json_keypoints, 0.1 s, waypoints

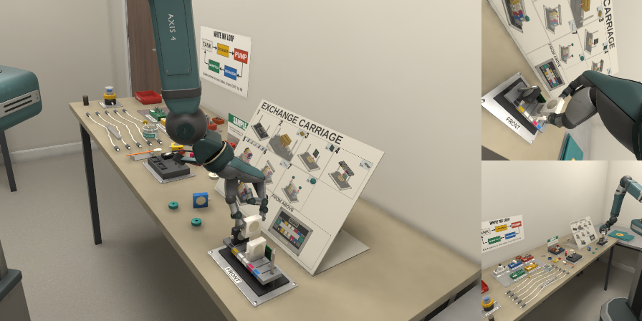R 154 -505 120, -32 -28 -91, 65 -76 0, 22, tips 15 20 124, 15 71 125, 6 44 65. Base. Camera -479 -528 541, 90 8 -42, 12 -99 7
{"arm": {"points": [192.1, -472.0, 229.2, 140.2, -489.0, 120.2, 167.7, -521.1, 120.3], "thumb": [15.5, 20.5, 123.9], "index": [15.4, 71.3, 124.9], "middle": [6.1, 44.3, 64.7]}, "base": [0.0, 0.0, 0.000]}

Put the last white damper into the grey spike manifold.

{"arm": {"points": [192.5, -472.0, 225.9, 144.9, -494.8, 117.2, 162.8, -515.7, 117.3], "thumb": [15.2, 25.6, 123.4], "index": [15.3, 66.4, 124.3], "middle": [6.1, 44.4, 64.8]}, "base": [0.3, 0.0, -0.001]}
